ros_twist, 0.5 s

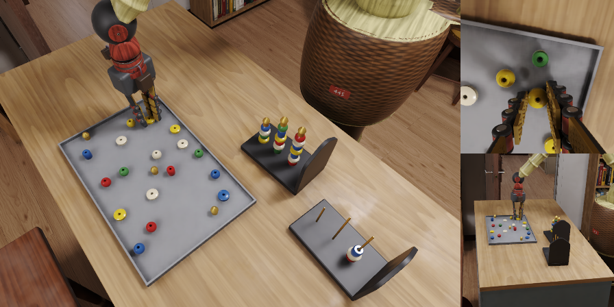R 587 -390 30, -1 1 -100, -100 8 1, 25. Base. Camera 920 93 668, -46 -31 -83, -55 84 0

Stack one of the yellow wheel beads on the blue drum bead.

twist: {linear: {x: 0.001, y: 0.013, z: 0.088}, angular: {x: 0.00, y: 0.00, z: -0.01}}
gripper: {position: 0.022}
cmd_vel: {linear: {x: 0.000, y: 0.000}, angular: {z: 0.000}}
